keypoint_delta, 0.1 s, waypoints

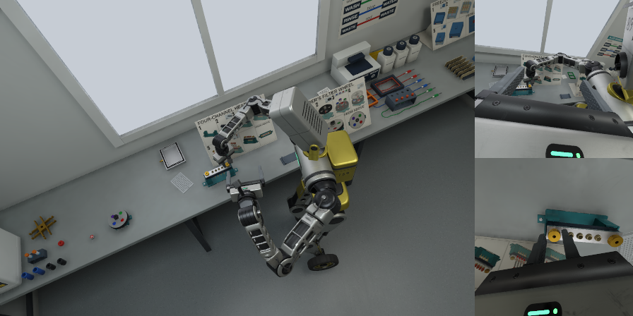R -285 1522 954, 0 100 0, -74 0 -68, 31. L -132 1070 625, -9 25 96, 99 -3 10, 110. Base. Camera 1629, -12 83 54, 99 15 0

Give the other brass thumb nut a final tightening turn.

R500506499500500500500500500 L500500499 B501500501
